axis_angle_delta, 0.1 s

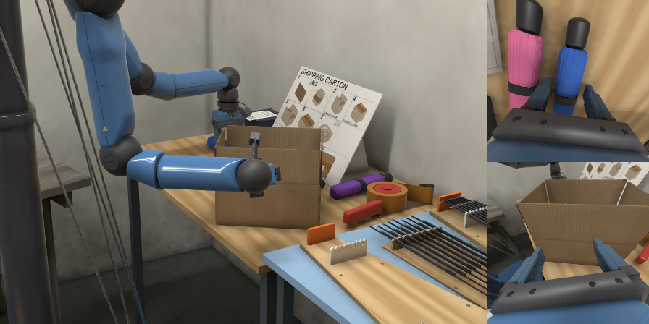R 419 -249 156, 32 87 -39, 95 -28 15, 94. L 561 354 32, 0 0 -100, -98 -19 0, 62. Base. Camera -194 -1857 821, 32 88 -34, 94 -34 0

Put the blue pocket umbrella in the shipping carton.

right position: 0.0 0.0 0.0
left position: 0.0 0.0 -0.9; rotation: -0.38 -0.93 0.03 0.5; gripper: 2.2
base: 0.0 0.0 0.0
